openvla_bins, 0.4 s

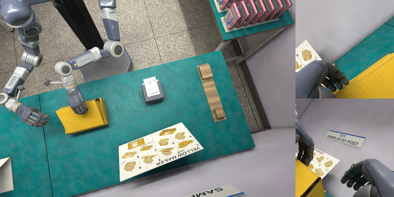R -551 104 984, 75 40 52, 48 21 -85, 46, tips 16 16 125, 21 77 125, 4 77 125, -12 78 122, -27 80 110. L -379 49 1013, 8 44 89, -25 -86 45, 45, tips 15 -17 125, 21 -77 126, 4 -77 125, -12 -78 122, -28 -80 109. Base. Camera 1937, 0 -19 -98

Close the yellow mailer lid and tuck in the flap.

117 138 121 134 85 118 122 128 128 128 128 128 128 128 128 128 128 128 128 128 128 128 126 122 146 95 137 127 110 128 128 128 128 128 128 128 128 128 128 128 128 128 128 128 128 128 128
